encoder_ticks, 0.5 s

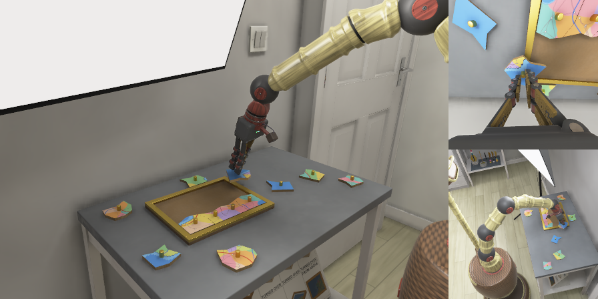R joints -5 16 25 85 -10 35 22, 723 37 78, 33 -7 -94, 18 98 -1, 10. Torso joints 118. Base. Camera 188 941 529, 51 -78 -35, -84 -55 1
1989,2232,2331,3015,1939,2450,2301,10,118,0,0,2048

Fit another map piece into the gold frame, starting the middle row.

1888,2287,2310,2952,1995,2467,2180,6,118,0,0,2048
